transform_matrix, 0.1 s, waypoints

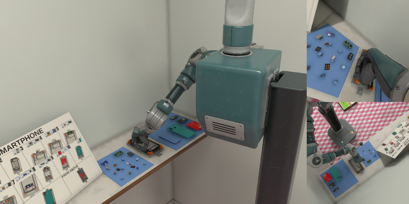R 518 -137 888, -1 0 -100, 98 -18 -1, 0, tips 18 36 107, 20 54 108, 7 45 64, -10 42 58, -22 41 52. Base. Camera -190 711 1630, 54 -74 -41, -82 -57 -5
matrix: 0.182 0.983 -0.007 0.518 0.983 -0.182 -0.001 -0.137 -0.002 -0.007 -1.000 0.888; gripper: 0.000; thumb: 0.018 0.036 0.107; index: 0.020 0.054 0.108; middle: 0.007 0.045 0.064; ring: -0.010 0.042 0.058; little: -0.022 0.041 0.052
base: 0.000 0.000 0.000

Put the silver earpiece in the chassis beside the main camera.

matrix: 0.183 0.983 0.000 0.545 0.983 -0.183 -0.006 -0.160 -0.006 0.001 -1.000 0.889; gripper: 0.001; thumb: 0.018 0.041 0.105; index: 0.020 0.049 0.106; little: -0.021 0.041 0.052
